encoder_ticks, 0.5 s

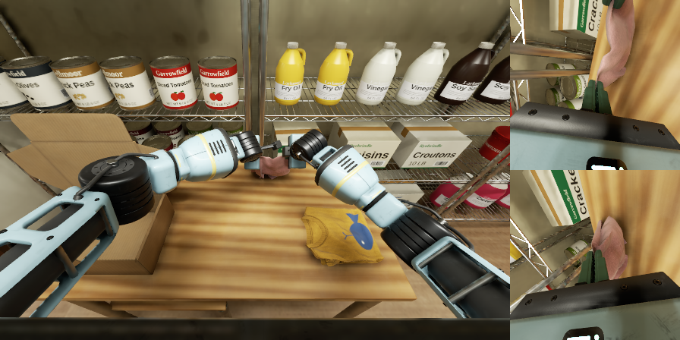R joints 67 15 -50 67 -153 61 128, 698 -127 945, 67 12 -73, -74 1 -67, 3. L joints 89 2 -95 52 47 -49 -25, 695 -3 942, 67 -12 -73, -74 1 -67, 2. Torso joints 500. Base. Head 0 44. Camera 119 0 1429, 72 0 -69, 0 -100 0
2805,2217,1479,2811,306,2742,3500,3,3059,2075,966,2639,2581,1495,1764,2,500,0,0,2048,2049,2549

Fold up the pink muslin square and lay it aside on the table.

2750,2249,1479,2905,328,2819,3526,0,3033,2119,967,2753,2592,1431,1803,5,500,0,0,2048,2049,2548
